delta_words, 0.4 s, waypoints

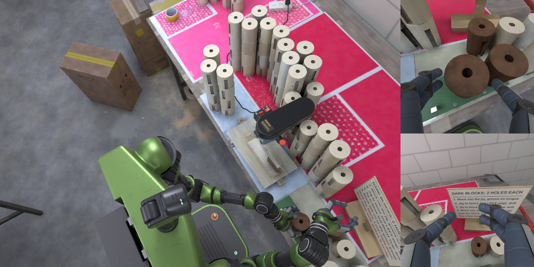R 405 1172 165, 85 42 31, 34 0 -94, 40, tips 0 -29 145, 12 28 147, -12 28 146. L 273 1476 170, 70 72 3, 5 0 -100, 87, tips 0 52 145, 12 -52 147, -12 -52 146. Base. Camera 2319, -12 91 40, 99 13 0

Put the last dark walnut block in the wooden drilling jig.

R right 0 open 1t500500500i500500499m500500500 L right 35 up 58 near 8 cw 2 open 5t500503500i500498500m500497500 B500500500
